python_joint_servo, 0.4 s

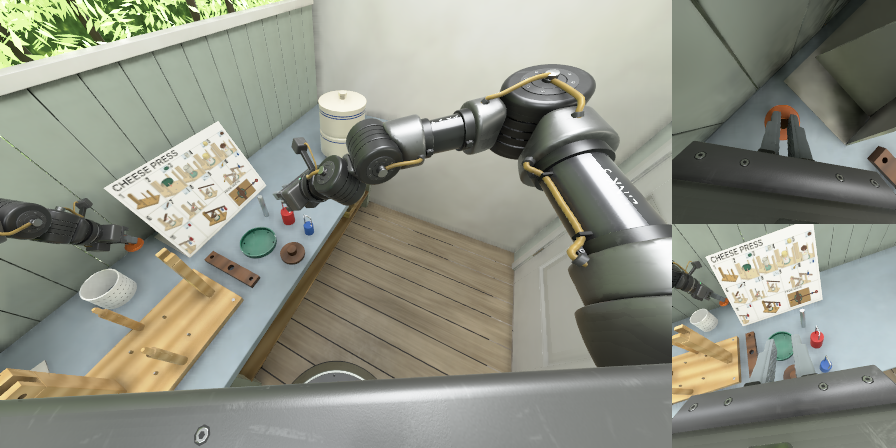R joints 98 11 -104 111 -32 -34 -57, 543 111 1059, 50 65 -57, 79 -61 0, 22. L joints 90 68 -123 72 -33 4 -77, 561 641 851, 43 2 -90, 6 -100 0, 11. Torso joints 758. Base. Camera 126 -3 1447, 62 -3 -78, -4 -100 0
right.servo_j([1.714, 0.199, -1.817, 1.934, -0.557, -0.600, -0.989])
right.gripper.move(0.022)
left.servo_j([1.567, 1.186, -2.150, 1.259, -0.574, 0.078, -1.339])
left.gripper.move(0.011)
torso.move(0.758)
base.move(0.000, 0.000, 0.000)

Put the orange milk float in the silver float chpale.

left.servo_j([1.836, 1.258, -2.097, 1.342, -0.884, 0.093, -1.438])
left.gripper.move(0.000)
